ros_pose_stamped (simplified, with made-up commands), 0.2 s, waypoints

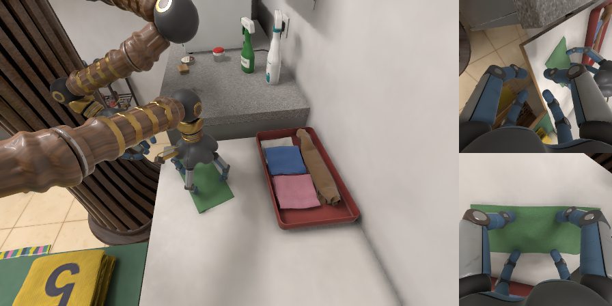R 571 -72 840, 0 1 -100, -8 100 1, 114, tips 0 -67 179, 67 0 179, 0 67 179, -67 0 179. L 341 -54 883, 67 6 -74, 46 75 47, 53, tips 0 37 179, 37 0 179, 0 -36 179, -36 0 179. Base. Camera 834 -444 1419, -26 62 -74, 94 33 -5
right_pose: {position: {x: 0.5713, y: -0.0716, z: 0.8395}, orientation: {x: -0.039, y: 0.999, z: 0.006, w: 0.000}}
right_gripper: {position: 0.1135}
right_thumb: {thumb_x: 0.0000, thumb_y: -0.0666, thumb_z: 0.1787}
right_index: {index_x: 0.0673, index_y: 0.0000, index_z: 0.1787}
right_middle: {middle_x: 0.0000, middle_y: 0.0665, middle_z: 0.1792}
right_ring: {ring_x: -0.0675, ring_y: 0.0002, ring_z: 0.1786}
left_pose: {position: {x: 0.3409, y: -0.0540, z: 0.8828}, orientation: {x: 0.319, y: 0.877, z: 0.151, w: 0.326}}
left_gripper: {position: 0.0535}
left_thumb: {thumb_x: 0.0000, thumb_y: 0.0367, thumb_z: 0.1790}
left_index: {index_x: 0.0368, index_y: -0.0001, index_z: 0.1787}
left_middle: {middle_x: 0.0001, middle_y: -0.0364, middle_z: 0.1789}
left_ring: {ring_x: -0.0364, ring_y: -0.0001, ring_z: 0.1788}
base: {forward: 0.0000, left: 0.0000, turn_left: 0.000}

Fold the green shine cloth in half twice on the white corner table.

right_pose: {position: {x: 0.5662, y: -0.0731, z: 0.8377}, orientation: {x: -0.105, y: 0.995, z: 0.003, w: 0.000}}
right_gripper: {position: 0.1143}
right_thumb: {thumb_x: 0.0000, thumb_y: -0.0668, thumb_z: 0.1787}
right_index: {index_x: 0.0683, index_y: 0.0000, index_z: 0.1790}
right_middle: {middle_x: 0.0007, middle_y: 0.0668, middle_z: 0.1794}
right_ring: {ring_x: -0.0670, ring_y: 0.0013, ring_z: 0.1788}
left_pose: {position: {x: 0.3410, y: -0.0539, z: 0.8827}, orientation: {x: 0.319, y: 0.877, z: 0.151, w: 0.326}}
left_gripper: {position: 0.0531}
left_thumb: {thumb_x: 0.0000, thumb_y: 0.0360, thumb_z: 0.1790}
left_index: {index_x: 0.0369, index_y: -0.0001, index_z: 0.1787}
left_middle: {middle_x: 0.0001, middle_y: -0.0360, middle_z: 0.1788}
left_ring: {ring_x: -0.0360, ring_y: -0.0001, ring_z: 0.1788}
base: {forward: 0.0001, left: 0.0000, turn_left: 0.000}
